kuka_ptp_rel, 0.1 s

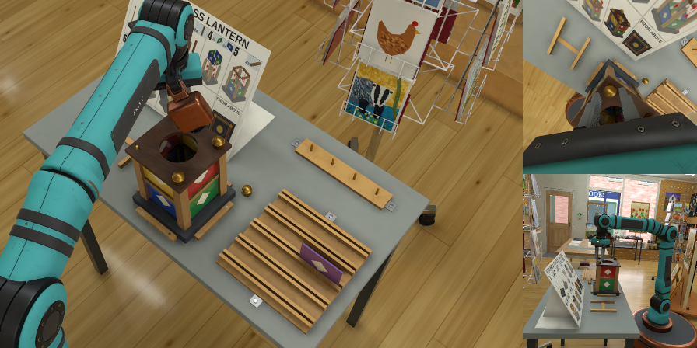R joints -21 1 88 0 91 151, 622 215 234, 0 0 -100, 77 -64 0, 33. Camera 78 -397 1172, 46 32 -83, 62 -78 4

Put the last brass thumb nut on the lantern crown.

PTP_REL {A1 0.93, A2 -0.71, A3 -0.72, A4 0.29, A5 0.96, A6 -3.90}
